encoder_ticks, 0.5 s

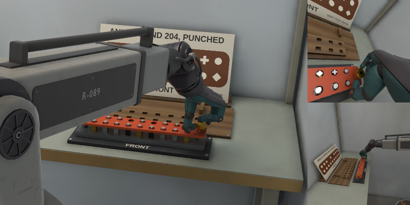R joints -4 80 94 -19 -48 31, 721 15 50, -1 -1 -100, 95 -33 -1, 17, tips 17 23 104, 17 73 105, 6 36 84, -9 31 77, -18 31 67. Torso joints 696. Base. Camera -280 -465 604, 78 48 -41, 53 -84 3
2004,2961,94,1833,1503,2404,17,17,23,104,17,73,105,6,36,84,-9,31,77,-18,31,67,696,0,0,2048

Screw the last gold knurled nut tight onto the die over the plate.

2120,2967,129,2396,1401,1401,16,17,23,104,17,72,105,6,36,87,-9,31,78,-18,32,70,696,0,0,2048
